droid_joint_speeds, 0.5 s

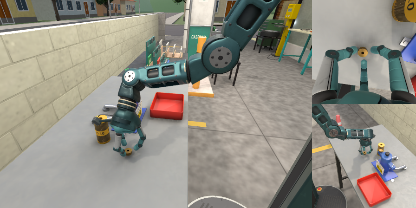R joints -28 18 58 42 -72 88, 397 247 29, 0 1 -100, 30 -95 0, 39, tips 0 -28 153, 24 14 152, -24 14 153. Torso joints 839. Base. Camera 25 518 461, 57 -65 -49, -75 -66 1

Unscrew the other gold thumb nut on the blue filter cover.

[0.15, -0.38, 1.00, 0.06, -0.12, 0.15, 0.73, 0.000, 0.000, 0.000, 0.000, 0.000, 0.000, 0.000, 0.000, 0.000, 0.000, 0.000, 0.000, 0.000]
